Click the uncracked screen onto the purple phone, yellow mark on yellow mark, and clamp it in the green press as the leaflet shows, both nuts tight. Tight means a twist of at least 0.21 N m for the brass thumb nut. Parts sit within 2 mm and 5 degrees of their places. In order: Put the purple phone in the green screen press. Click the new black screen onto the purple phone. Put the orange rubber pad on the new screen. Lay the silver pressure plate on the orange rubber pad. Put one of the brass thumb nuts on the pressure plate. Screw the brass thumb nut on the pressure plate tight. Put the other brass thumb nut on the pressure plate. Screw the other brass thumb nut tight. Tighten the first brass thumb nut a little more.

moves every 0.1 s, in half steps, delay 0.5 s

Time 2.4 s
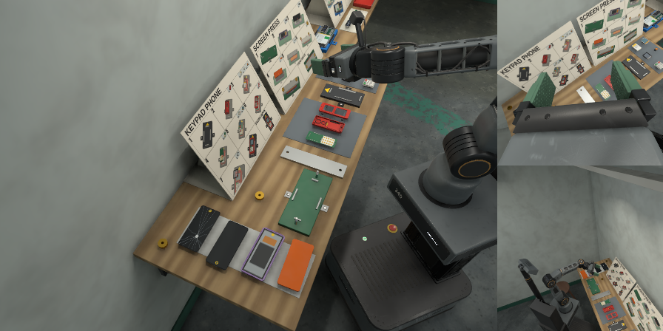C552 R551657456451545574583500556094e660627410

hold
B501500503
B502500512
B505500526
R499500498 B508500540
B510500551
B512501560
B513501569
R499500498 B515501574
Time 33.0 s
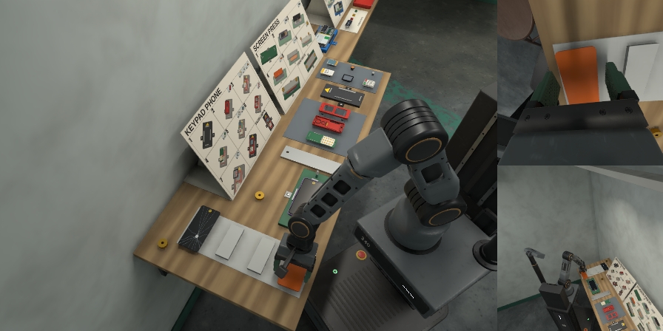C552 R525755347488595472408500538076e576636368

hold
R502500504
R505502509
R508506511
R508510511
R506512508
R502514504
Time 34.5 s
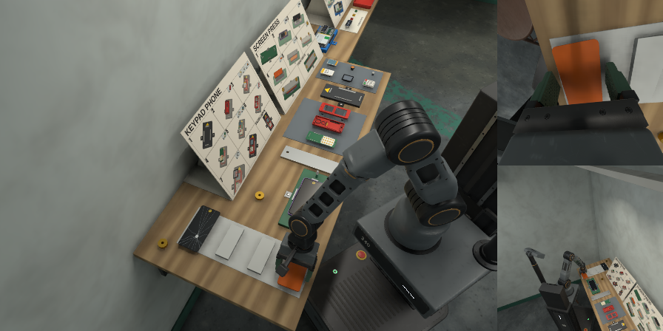C552 R527758349488595471408500538076e574637369

hold
hold
hold
hold
R500500500500500500494
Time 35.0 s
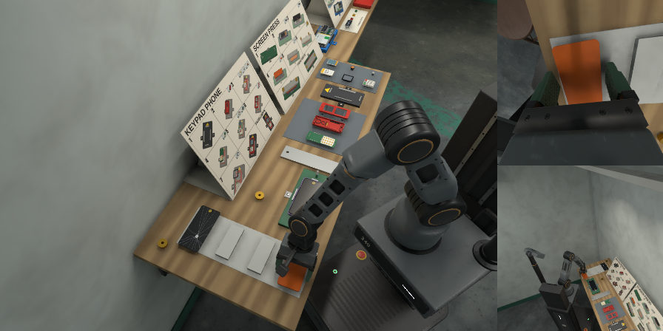C552 R527759349488595471407500537073e574637369

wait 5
R500484504
R502468512
R507450535
R513442559500502500500
R518442581
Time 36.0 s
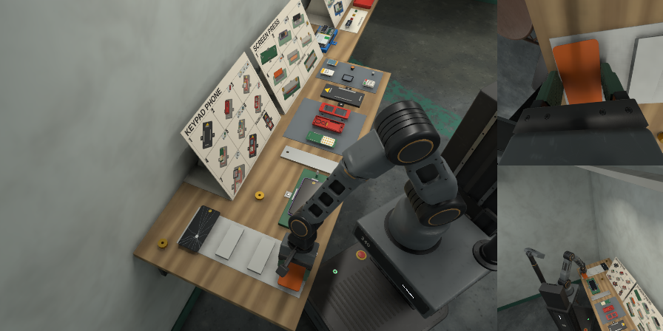C552 R527759349488595471407500538063e574637369

R522450593500502500500
R524460601501504497500
R523468603
R524480605502502499500
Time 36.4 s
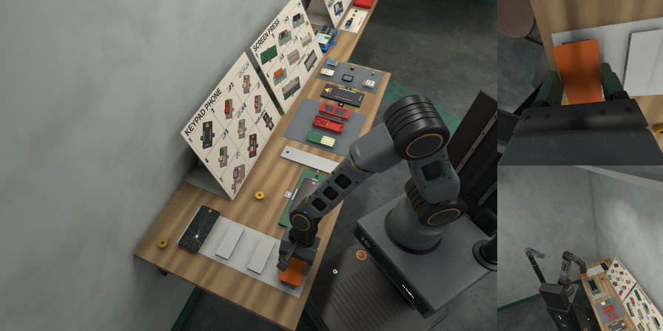C552 R528751354488595471407500538063e583633373

R524492605500502500500
R524510605500504500500
R521528600
R518548577502502499500
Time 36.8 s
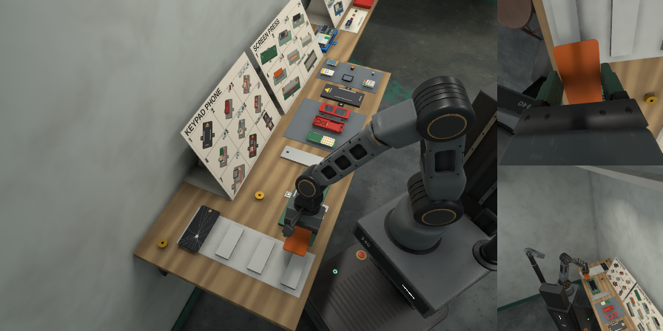C552 R532741373487595471408500540063e593629379

R514560552
R506554528
R502538512
R501518502
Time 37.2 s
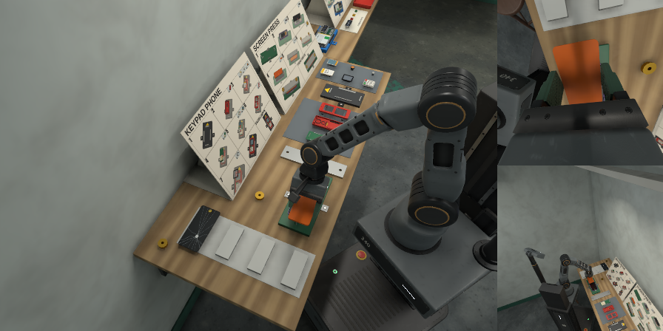C552 R537741395487595471409500542063e593630386

hold
hold
hold
hold
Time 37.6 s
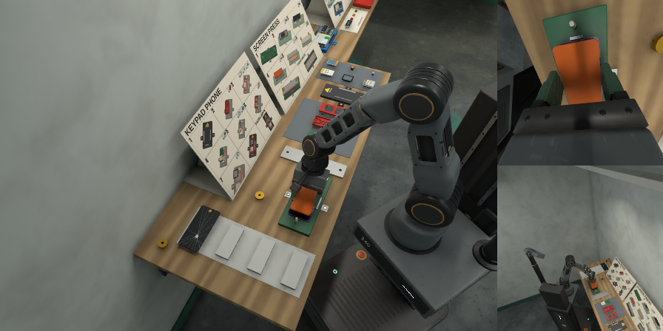C552 R540751405487595471409500542063e585634394

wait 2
R500504500
R500510500
R500514500
R499516498
R499512498500502500500
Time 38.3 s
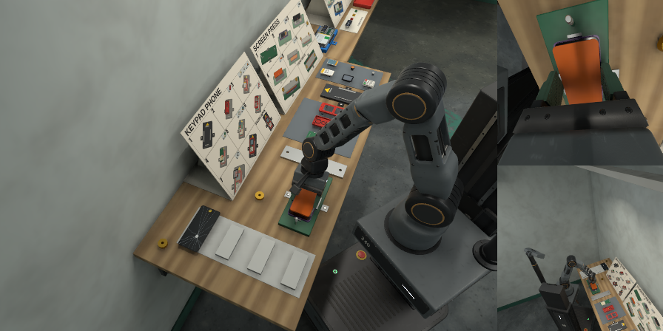C552 R540753405487595472409500542063e585634394

R500508500
hold
hold
hold
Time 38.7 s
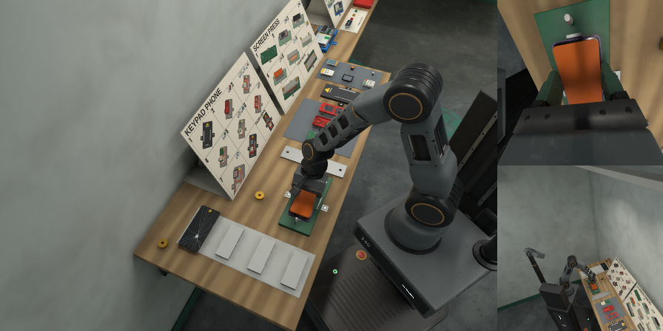C552 R540755405487595472409500542063e583635395

R500500500500500500500
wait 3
R500500500500500500512
hold
hold
